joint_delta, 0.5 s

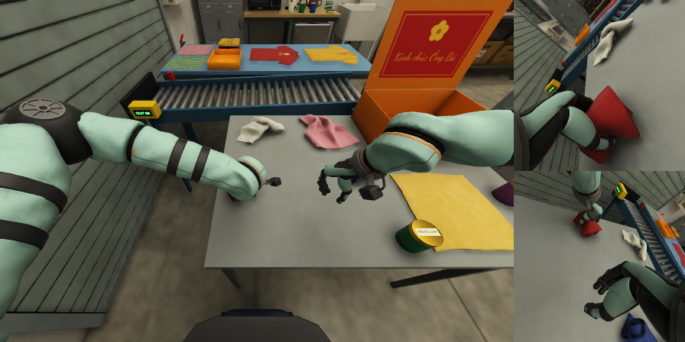R joints 128 82 -115 132 -107 55 -154, 437 -185 110, -22 -14 -97, 79 55 -26, 26, tips 12 20 104, 17 59 105, 3 59 105. L joints 108 38 -99 110 87 -101 156, 520 50 21, 1 0 -100, -93 -37 -1, 34, tips 12 -16 105, 18 -62 106, 3 -61 106. Torso joints 149. Base. Head 0 36. Camera 212 -1 474, 64 0 -77, 0 -100 0

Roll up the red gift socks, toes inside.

R500500500500500500500501t500500500i500500500m500500500 L498503501495497504492466t503468489i500522493m500513496
